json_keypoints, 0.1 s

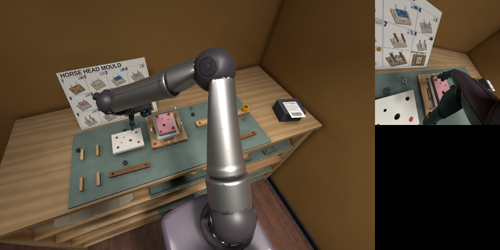R 562 166 158, 0 -1 -100, 71 -71 0, 96, tips 15 -12 123, 24 106 124, 6 106 125, -10 40 66, -21 39 59. Base. Camera 14 130 751, 59 -20 -78, -32 -95 0
{"arm": {"points": [562.6, 167.1, 277.7, 521.2, 207.1, 157.5, 603.3, 125.3, 157.9], "thumb": [15.2, -12.5, 122.9], "index": [24.3, 106.1, 124.2], "middle": [6.3, 106.4, 125.5], "ring": [-10.2, 40.1, 66.1], "little": [-21.1, 39.3, 59.3]}, "base": [0.0, 0.0, 0.000]}

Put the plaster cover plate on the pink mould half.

{"arm": {"points": [557.0, 217.1, 270.9, 503.2, 238.6, 150.8, 610.8, 195.4, 150.9], "thumb": [15.2, -13.1, 123.3], "index": [24.2, 106.1, 124.2], "middle": [6.3, 106.2, 125.5], "ring": [-10.3, 40.0, 66.2], "little": [-21.0, 38.8, 59.2]}, "base": [0.0, -0.1, 0.000]}
